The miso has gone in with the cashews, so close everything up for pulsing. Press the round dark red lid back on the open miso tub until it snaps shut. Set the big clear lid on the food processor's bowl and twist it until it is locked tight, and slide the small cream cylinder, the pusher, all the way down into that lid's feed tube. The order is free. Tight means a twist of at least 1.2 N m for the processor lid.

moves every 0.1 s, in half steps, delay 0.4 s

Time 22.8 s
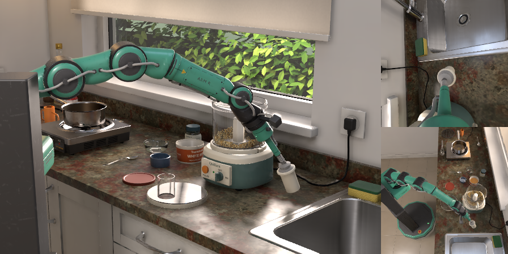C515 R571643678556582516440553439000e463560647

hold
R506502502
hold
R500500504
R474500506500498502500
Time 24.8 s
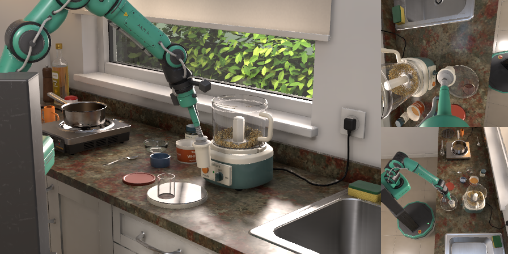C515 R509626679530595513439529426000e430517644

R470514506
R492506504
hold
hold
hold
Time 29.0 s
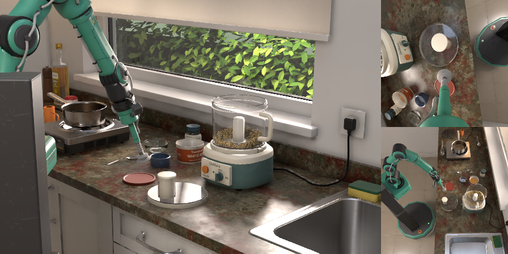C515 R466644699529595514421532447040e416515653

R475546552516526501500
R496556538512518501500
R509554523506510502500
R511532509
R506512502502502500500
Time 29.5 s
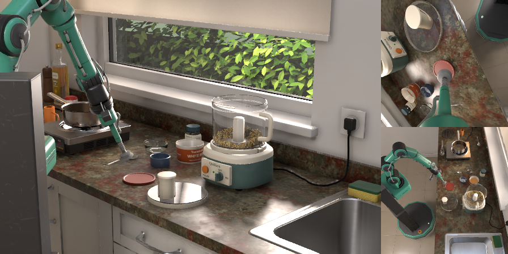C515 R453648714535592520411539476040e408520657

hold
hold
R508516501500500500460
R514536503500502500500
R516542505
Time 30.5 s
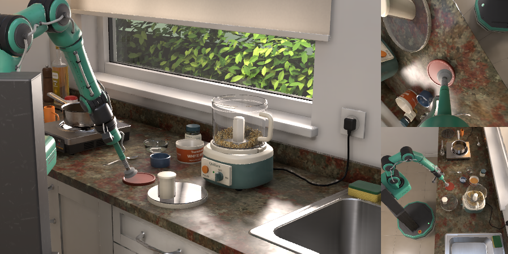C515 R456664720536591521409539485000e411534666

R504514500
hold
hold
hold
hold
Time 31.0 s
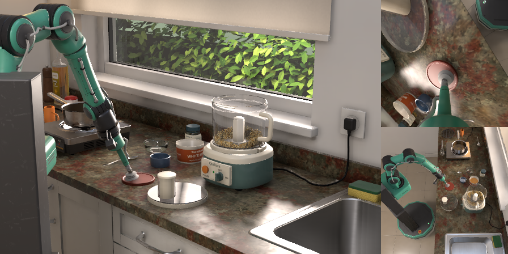C515 R458668721536591521409539486000e413539668

R500492498500500498500
R498476496
R500450502
R500432502
R500418500
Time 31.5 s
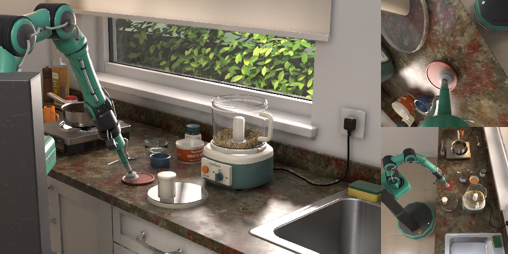C515 R458668721535591521409538485000e414539669

R502416500
R502426502
R502444502
R502468502
hold
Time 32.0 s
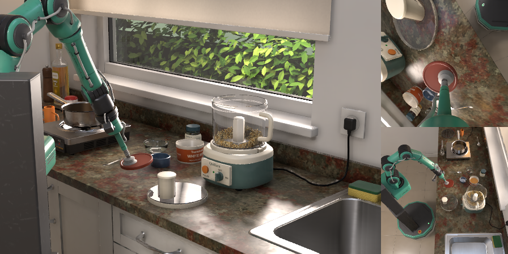C515 R457653720536591521409539485000e411529664

hold
hold
hold
hold
R522498525500494500500
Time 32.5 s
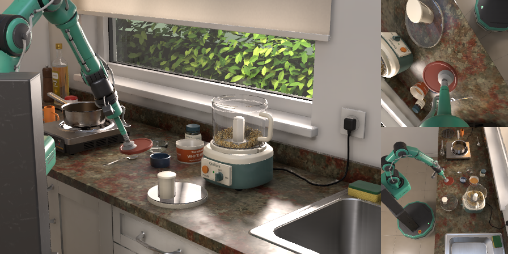C515 R457643720536591521409539485000e409521660

R541498550500488500500
R558498568500482500500
R565498578500480500500
R569496582500478500500
R569496582500478498500
R569496582502476498500
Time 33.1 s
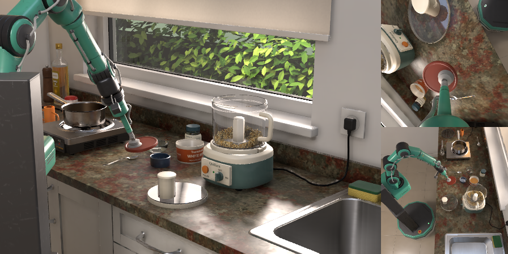C515 R462643726534591522410538480000e411522663

R569498582502476498500
R569498580502478498500
R567500578502480498500
R563506572502484498500
R556514567502488498500
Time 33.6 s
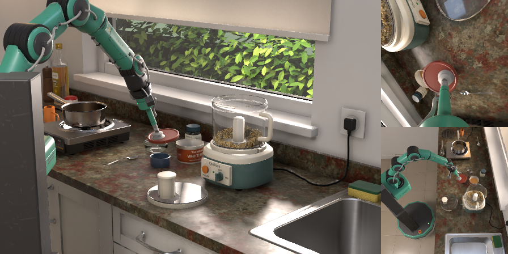C515 R479642748528592528415538463000e423532674

R546520557502492498500
R537520546
R524514527
R511504511
hold
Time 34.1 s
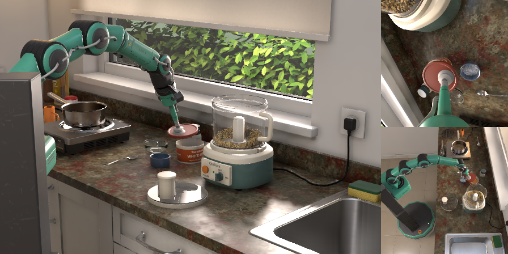C515 R495643766524592531422538450000e433552684

hold
R502502500502500500500
R502502502
R502510504
R504522508
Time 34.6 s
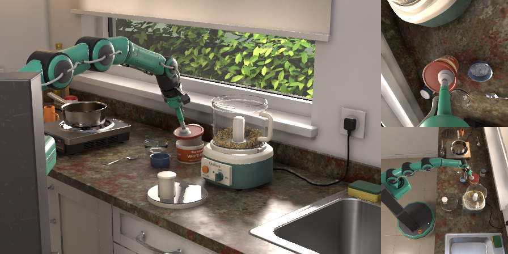C515 R499645771525591532422538450000e436563687

R506532508
R506530508502500498500
R506526506
R504522506
R506516506
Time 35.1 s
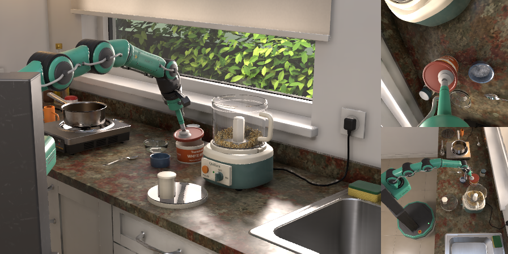C515 R499648771524591533422539450000e436565687

hold
R502504502
hold
hold
R502504502500500502530
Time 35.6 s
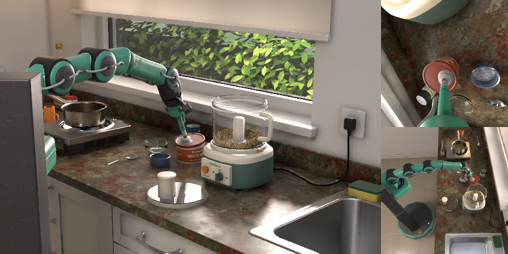C515 R500653773525591533423539450000e437571688

hold
hold
hold
R500494498502500498500
R496478492
R498468494508500494500
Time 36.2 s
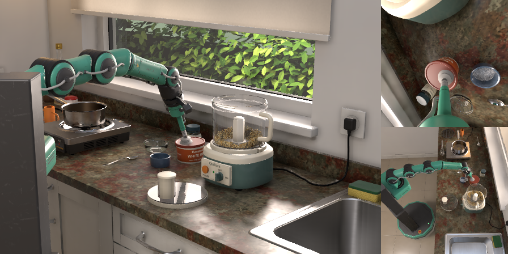C515 R500653773524591533422538450040e437573688

R506466506515500489500
R511466513521500485500
R511470513521500485500
R509476509517500487500
hold
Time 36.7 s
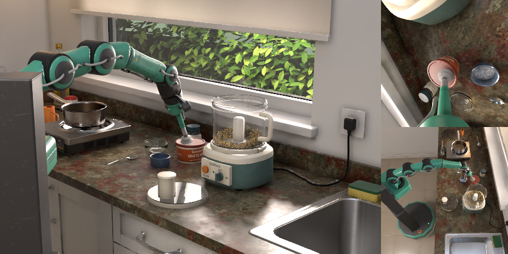C515 R500650773527589536423542452040e436566687

hold
hold
hold
hold
R498498496
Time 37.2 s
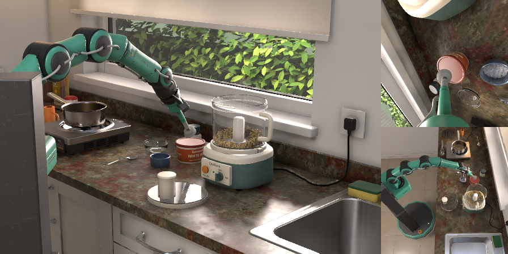C515 R502645775535581547428556458040e435557685

R496498494
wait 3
R504506506
R511518511
R511526513
R511522513
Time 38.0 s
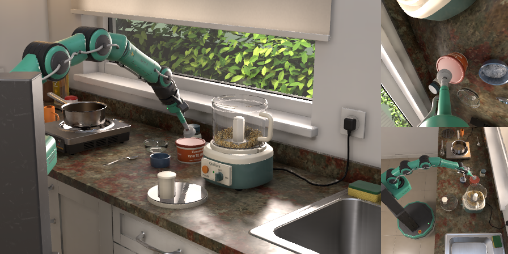C515 R502645775535581547428556458040e434556684

R509520511
R506520508
R504524506
R502530502
R500538498
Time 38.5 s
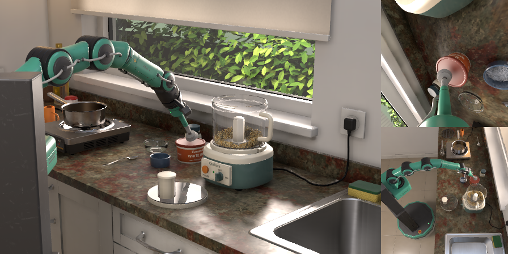C515 R504650778535581547428555458040e436563686

R496544492
R493550488
R491558487
R491560487
R491558487
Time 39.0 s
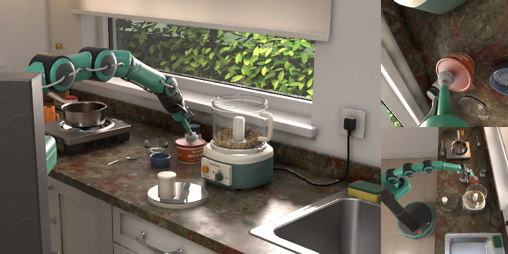C515 R506654781535580548428556459040e437571688

R491542489
R493522490
R493502488
R491484489
R487470483
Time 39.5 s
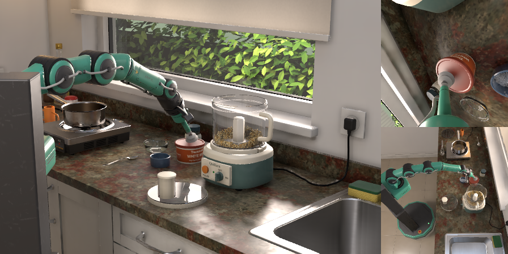C515 R506654781536580549429557459040e437573688

R485462481
R485458477
R487458479
R491472487
hold
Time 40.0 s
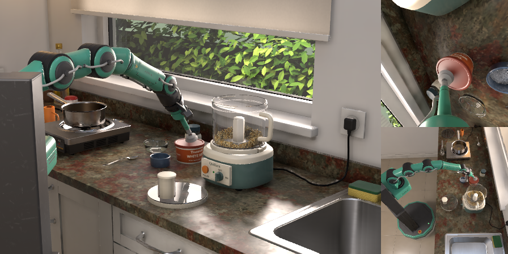C515 R504651779535581547428555458040e436566687

hold
R500498498
R498494492
R488482473500502504500
R479472449498504506500
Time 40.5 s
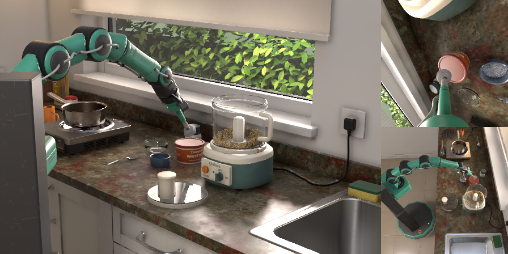C515 R502644775535581547428556458040e434556684

R473478420499508512500
R470496400497512518500
R469504392497516522500
R471504392497516522500
R475504389497518522500
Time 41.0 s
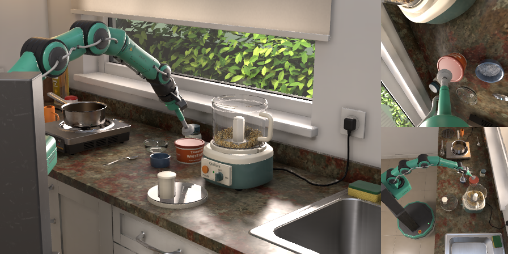C515 R500642770534582547426554459040e433550681

R479504389497518522500
R485504389497520522500
R491504388495522522500
R497504388496524524500
R501504388498526524500
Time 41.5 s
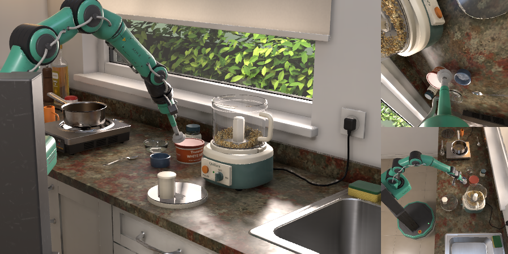C515 R493642743525587542413540470040e431534668

R509504387499530522500
R513504389499530520500
R517504393497530520500
R519504393497532522500
R524502396499532520500
